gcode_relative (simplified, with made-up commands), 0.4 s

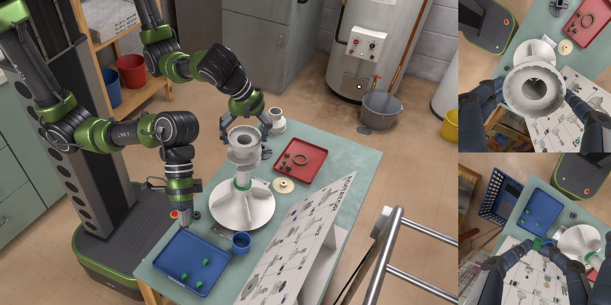R 517 -278 1002, 0 0 -100, -49 87 0, 50, tips 0 -11 145, 12 103 128, -12 11 145. L 557 -11 1055, 0 0 -100, 92 40 0, 87, tips 0 52 145, 12 -52 146, -12 -51 146. Base. Camera 814 -680 1722, -29 64 -71, 91 41 0

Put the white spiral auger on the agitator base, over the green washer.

T1 G91 G1 X0.0 Y0.0 Z0.0 A0.0 B0.0 C0.0 S35.6
T2 G91 G1 X0.2 Y-0.6 Z-21.9 A0.0 B0.0 C0.0 S71.9
